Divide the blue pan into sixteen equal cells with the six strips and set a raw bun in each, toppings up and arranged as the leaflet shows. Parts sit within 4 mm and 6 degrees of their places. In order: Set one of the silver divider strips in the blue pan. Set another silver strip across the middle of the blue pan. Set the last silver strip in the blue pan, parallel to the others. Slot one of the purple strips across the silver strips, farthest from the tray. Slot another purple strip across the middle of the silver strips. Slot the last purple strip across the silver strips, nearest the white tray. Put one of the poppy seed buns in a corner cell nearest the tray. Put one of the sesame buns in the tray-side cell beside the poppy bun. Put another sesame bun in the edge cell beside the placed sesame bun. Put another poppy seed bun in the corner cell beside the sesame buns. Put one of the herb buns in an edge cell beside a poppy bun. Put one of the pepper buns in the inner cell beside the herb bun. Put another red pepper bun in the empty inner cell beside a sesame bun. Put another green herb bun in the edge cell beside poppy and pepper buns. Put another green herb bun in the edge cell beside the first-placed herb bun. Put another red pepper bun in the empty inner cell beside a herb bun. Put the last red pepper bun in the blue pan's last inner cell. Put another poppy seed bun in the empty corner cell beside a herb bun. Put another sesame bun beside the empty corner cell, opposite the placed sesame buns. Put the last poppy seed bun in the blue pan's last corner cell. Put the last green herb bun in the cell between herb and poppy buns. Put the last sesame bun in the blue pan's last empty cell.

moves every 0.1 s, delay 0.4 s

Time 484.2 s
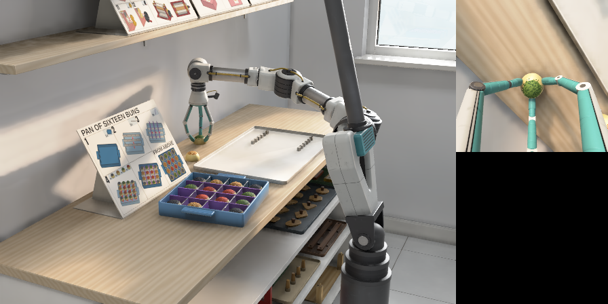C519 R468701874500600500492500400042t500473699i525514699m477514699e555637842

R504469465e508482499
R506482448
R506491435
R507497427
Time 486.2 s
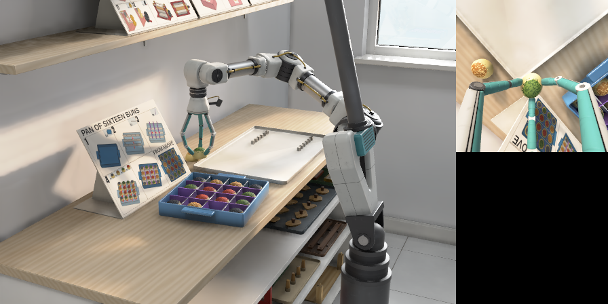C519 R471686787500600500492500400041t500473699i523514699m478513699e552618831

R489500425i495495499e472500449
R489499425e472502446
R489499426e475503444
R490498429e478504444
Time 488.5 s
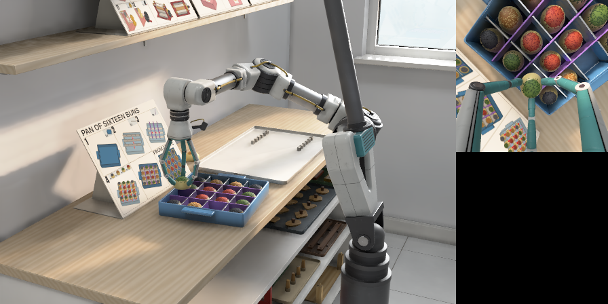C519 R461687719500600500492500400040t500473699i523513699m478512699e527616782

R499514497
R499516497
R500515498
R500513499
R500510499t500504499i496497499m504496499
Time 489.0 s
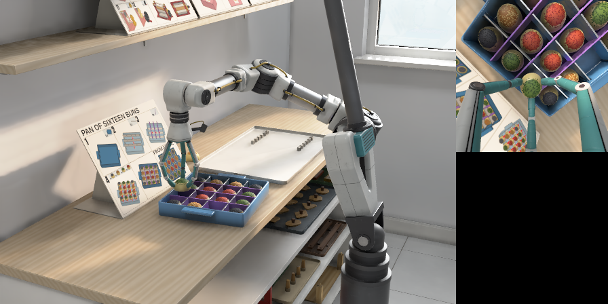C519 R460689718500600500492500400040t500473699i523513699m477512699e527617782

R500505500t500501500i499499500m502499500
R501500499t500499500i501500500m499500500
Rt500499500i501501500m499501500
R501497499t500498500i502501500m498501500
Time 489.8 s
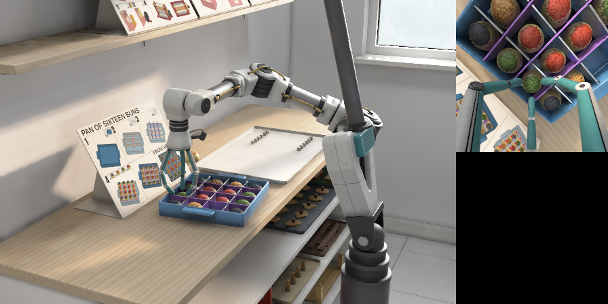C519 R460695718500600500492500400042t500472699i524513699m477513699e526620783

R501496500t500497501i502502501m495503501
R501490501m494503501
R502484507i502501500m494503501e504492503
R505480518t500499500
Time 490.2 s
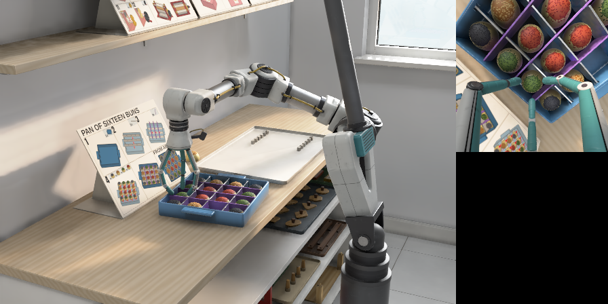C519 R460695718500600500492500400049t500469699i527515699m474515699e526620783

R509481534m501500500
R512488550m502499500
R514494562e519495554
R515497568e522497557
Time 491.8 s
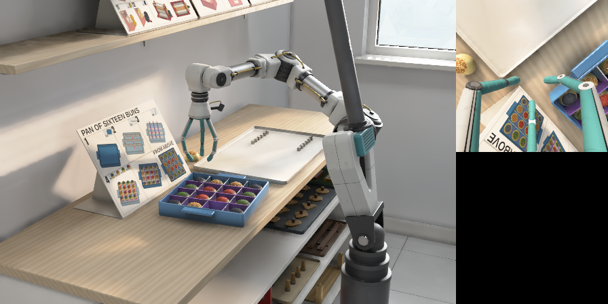C519 R474688782500600499492499400056t500466700i530517699m470518700e551617829

R475500561e492514501
R470503552e484513494
R473507538
R480511523
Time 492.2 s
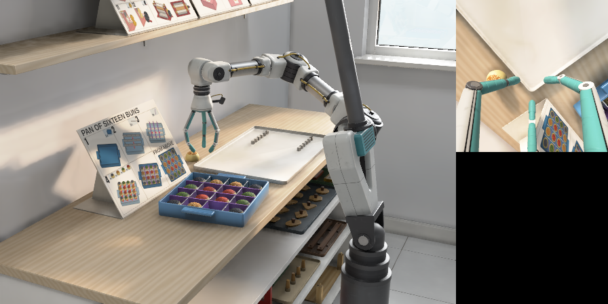C519 R473688805500600499492499400056t500466700i530517699m470518700e559620838

R489511511
hold
hold
hold
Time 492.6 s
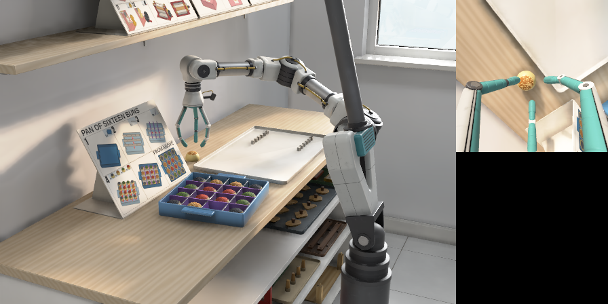C519 R464689822501600499492499400056t500466700i530517699m470518700e556624838

hold
hold
hold
hold
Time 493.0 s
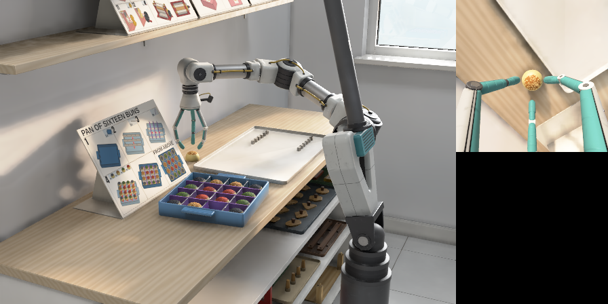C519 R463692824500600500492500400056t500466700i530517699m470518700e554626837

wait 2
R501501498
R501504498
R501510498
R501514498
R502517498
R501517498t500503500i498499500m502498500
R501515498t500504499i495498499m505497499
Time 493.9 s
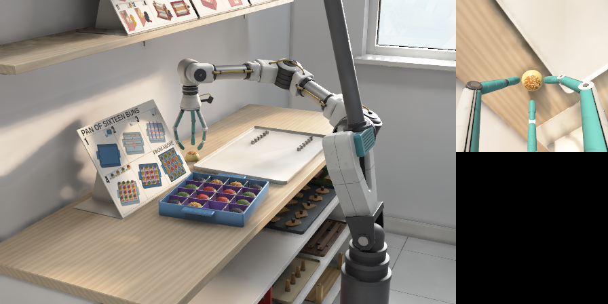C519 R463693823500600500492500400056t500466700i530517699m470518700e554627838

R501511498t500502500i499499500m502499500
Ri500500501
R501502499
R500500499
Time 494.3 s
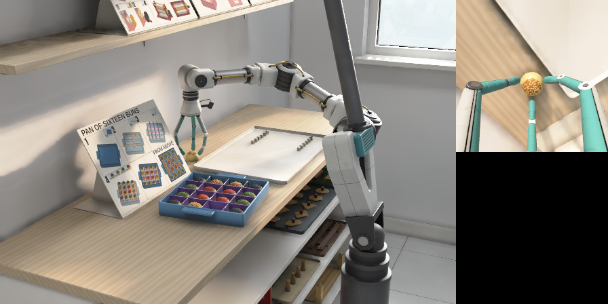C519 R463698823500600500492500400054t500467700i529516699m471517700e554629839

Rt500503500i497499500m502498500
Rt500505500i495497500m504497500
Rt500505500i495497500m504497500
Rt500501500i499499500m505498500
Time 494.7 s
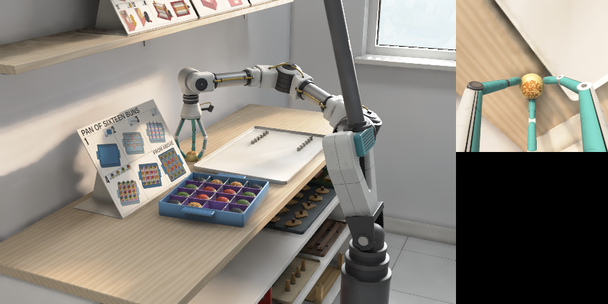C519 R463701823500600500492500400051t500468700i528516700m473516700e554631840

Rt500504499i495497498m504498499
Rt500508498i490494497m509495498
Ri489494497m508495497
Rm508495497
hold
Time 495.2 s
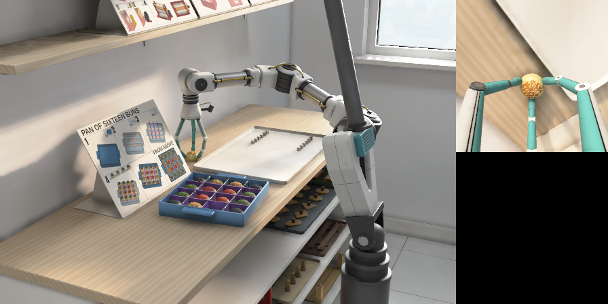C519 R463701823500600500492500400046t500471700i526515700m476514700e554631839

Ri491494497
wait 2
R501492499
R501484498e498492495
R501470498
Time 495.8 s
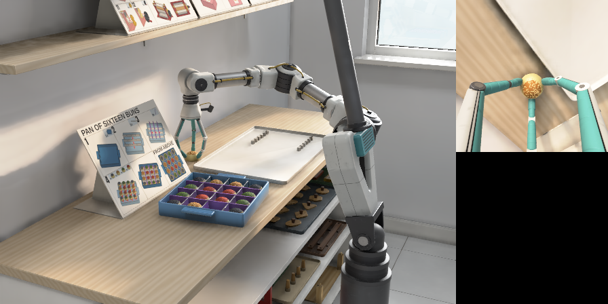C519 R463701823500600500492500400042t500472699i524514699m476513699e554631839

R502460495i492496498m508496498
R506461489
R509470481
R515482467
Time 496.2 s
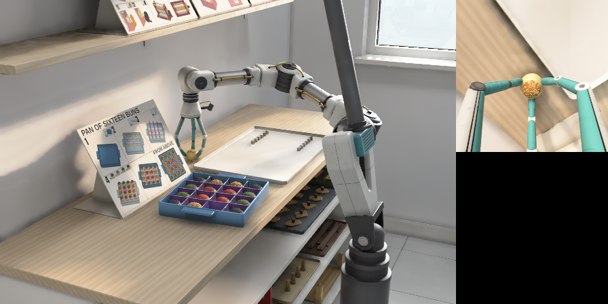C519 R463700823500600500492500400042t500473699i524513699m476513699e554630839

R519490454e504489498
R521496442e502489496
R520498434e498488492
R517499429e493490487
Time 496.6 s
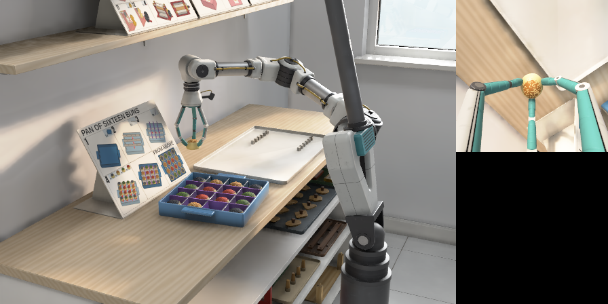C519 R464688820500600500492500400041t500473699i523513699m477513699e555625837

R515499428e487490483
R513499427e485491480
R512499427e482492477
R511499427e480491473
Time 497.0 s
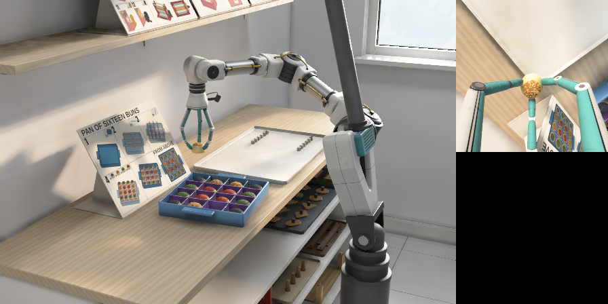C519 R470686802500600500492500400041t500473699i523513699m477513699e556620836

R511499427i492497498m508494498e479491470
R511499427500500500500e479492468
R511499426e478493465
R511499427e478493462
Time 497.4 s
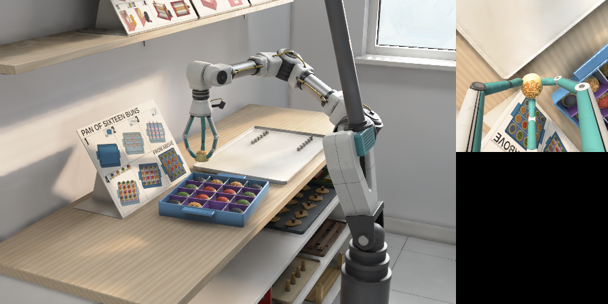C519 R474686778500600500492500400041t500473699i523513699m477513699e552616830

R511499427i494496499e479492459
R512499427e479494457
R511500427e480494454
R511500427e480497452
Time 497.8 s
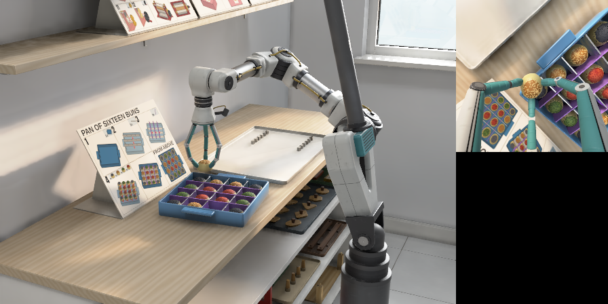C519 R478686755500600501492501400040t500473699i522514699m477513699e545613819

R511500427e483496450
R512500427e484499449
R511499428e487498446
R510499431
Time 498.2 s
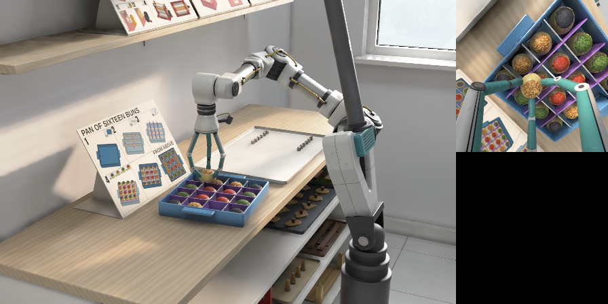C519 R481686732500600501492501400040t500473699i522514699m477513699e538610805

R509499437
R508500451
R506500466t500506498i495495498m507495498
R504499481
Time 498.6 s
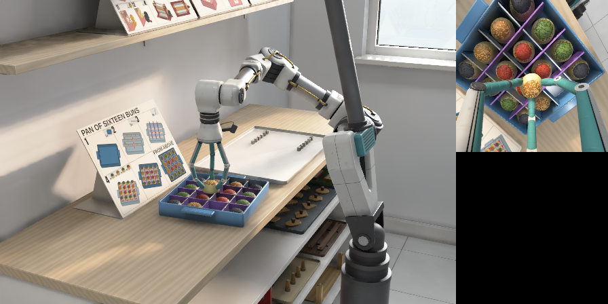C519 R484687708500600501492501400040t500473699i522514699m477513699e533608787

R502499491
hold
hold
hold
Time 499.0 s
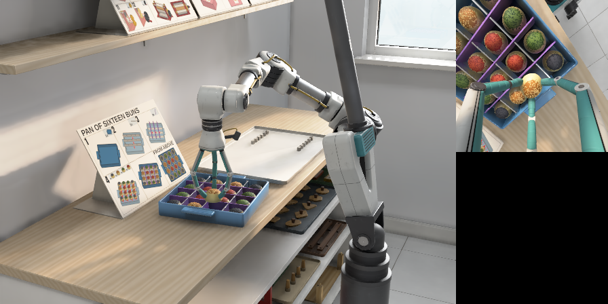C519 R486687693500600501492501400040t500473699i522513699m477513699e531609773

hold
hold
hold
R502499501
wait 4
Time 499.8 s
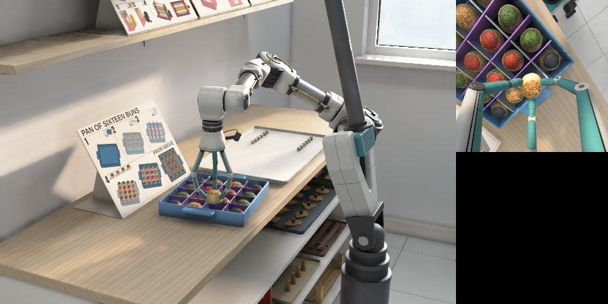C519 R486687691500600500492500400040t500473699i523513699m477513699e530609772

R500502499
R500505498i495497499m507494498
R499510498e498503497
R499514498
R500516498
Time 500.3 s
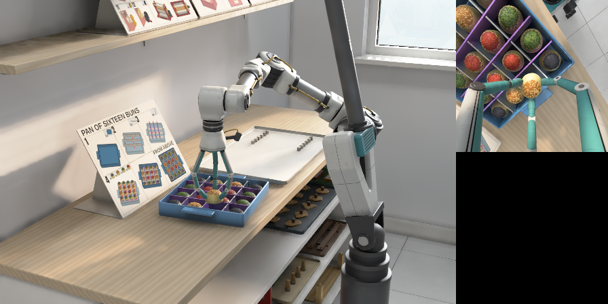C519 R487687692500600500492500400040t500473699i523513699m477513699e530609772

R501516498
R501513499
R501510499t500505499i496497499m505495498
Rt500502500i499499500m502498500
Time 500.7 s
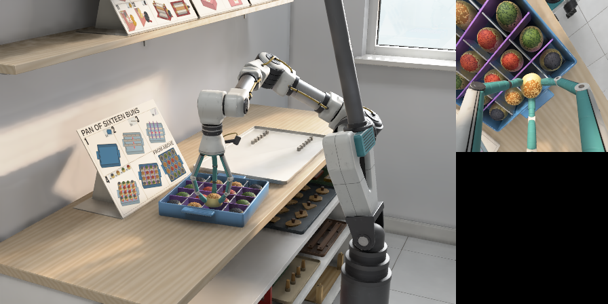C519 R486690691500600500492500400040t500474699i523513699m477513699e530610771

R501500499t500499500i501500500m499500500
Rt500499500i501501500m499501500
Rt500498500i502501500m498502500
Rt500497500m497503500
